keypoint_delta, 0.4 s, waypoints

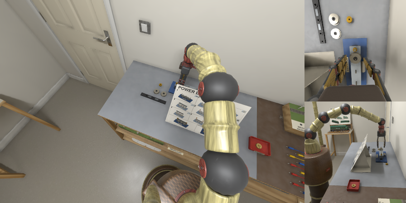R 227 768 608, 0 100 0, 40 0 92, 59. Base. Camera 885, 0 87 49, 100 0 0

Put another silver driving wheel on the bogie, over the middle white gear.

R419493493501499500501499500
